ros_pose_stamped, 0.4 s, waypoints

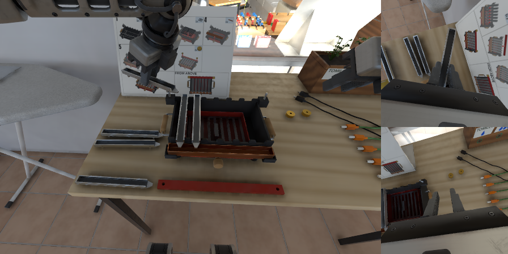R 413 -300 209, 57 -1 -82, -2 -100 0, 28. L 496 120 169, 23 38 -90, 85 -53 0, 20. Base. Head 1 49. Camera 118 2 407, 66 1 -75, 2 -100 0
right_pose: {position: {x: 0.4134, y: -0.3002, z: 0.2093}, orientation: {x: 0.954, y: -0.010, z: 0.299, w: 0.004}}
right_gripper: {position: 0.0276}
left_pose: {position: {x: 0.4961, y: 0.1200, z: 0.1690}, orientation: {x: -0.850, y: -0.474, z: -0.200, w: 0.111}}
left_gripper: {position: 0.0196}
base: {forward: 0.0000, left: 0.0000, turn_left: 0.000}
head: {pan: 0.022, tilt: 0.853}

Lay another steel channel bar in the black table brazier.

right_pose: {position: {x: 0.4133, y: -0.3002, z: 0.2092}, orientation: {x: 0.954, y: -0.010, z: 0.299, w: 0.004}}
left_pose: {position: {x: 0.4643, y: 0.0474, z: 0.1687}, orientation: {x: -0.935, y: -0.279, z: -0.209, w: 0.061}}
left_gripper: {position: 0.0000}
head: {pan: 0.020, tilt: 0.852}
